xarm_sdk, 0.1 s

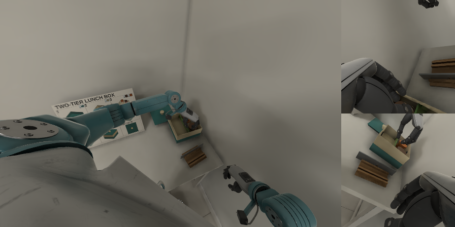R 330 -109 895, 0 0 -100, 79 61 0, 18, tips 15 30 124, 21 63 125, 4 63 125. L 498 153 893, 3 -3 -100, -33 94 -4, 16, tips 15 -31 125, 21 -62 125, 4 -62 126. Base. Head 32 48. Camera 109 42 1442, 56 36 -75, 53 -85 0
right.set_servo_cartesian([330.3, -108.6, 895.0, -179.9, -0.1, 127.7])
right.set_gripper_position(159)
right.move_thumb(15.3, 30.4, 124.1)
right.move_index(21.0, 63.2, 125.3)
right.move_middle(4.1, 63.4, 125.4)
left.set_servo_cartesian([498.5, 153.0, 892.9, -177.7, 0.9, -160.4])
left.set_gripper_position(145)
left.move_thumb(15.1, -30.8, 124.7)
left.move_index(21.1, -61.9, 125.4)
left.move_middle(3.8, -62.3, 125.7)
base.move(0.0, 0.0, 0.0)
head.move(32.3, 48.2)

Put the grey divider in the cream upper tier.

right.set_gripper_position(160)
right.move_thumb(15.3, 29.8, 124.2)
right.move_index(21.1, 64.0, 124.8)
right.move_middle(3.9, 63.9, 125.0)
left.set_servo_cartesian([484.4, 135.8, 890.9, -177.7, 0.9, -170.4])
left.set_gripper_position(148)
left.move_thumb(15.2, -31.0, 123.9)
left.move_middle(3.8, -63.1, 125.1)
base.move(-0.2, 0.1, 0.0)
head.move(32.2, 48.2)
